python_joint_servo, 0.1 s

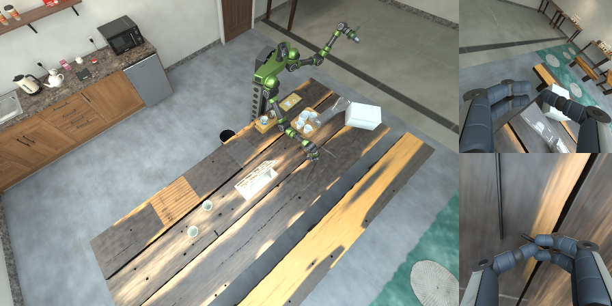R joints 22 40 66 21 -71 149, 718 -439 38, 0 1 -100, -99 -15 0, 0, tips 0 -5 128, 12 8 131, -12 4 129. L joints 58 72 87 78 -95 107, 583 655 599, 84 20 -51, 42 -83 37, 14, tips 0 16 129, 12 -15 131, -12 -15 131. Torso joints 505. Base. Camera 575 -1530 1850, -30 35 -89, 84 55 -6
right.servo_j([0.389, 0.700, 1.150, 0.361, -1.241, 2.599])
right.gripper.move(0.000)
right.move_thumb(0.000, -0.005, 0.128)
right.move_index(0.012, 0.008, 0.131)
right.move_middle(-0.012, 0.004, 0.129)
left.servo_j([1.008, 1.250, 1.517, 1.360, -1.653, 1.863])
left.gripper.move(0.014)
left.move_thumb(0.000, 0.016, 0.129)
left.move_index(0.012, -0.015, 0.131)
left.move_middle(-0.012, -0.015, 0.131)
torso.move(0.505)
base.move(0.000, 0.000, 0.000)

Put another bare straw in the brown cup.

right.servo_j([0.389, 0.716, 1.186, 0.354, -1.292, 2.619])
right.move_thumb(0.000, -0.004, 0.127)
right.move_index(0.012, 0.004, 0.129)
right.move_middle(-0.012, 0.003, 0.129)
left.gripper.move(0.015)
left.move_thumb(0.000, 0.017, 0.130)
left.move_index(0.012, -0.015, 0.130)
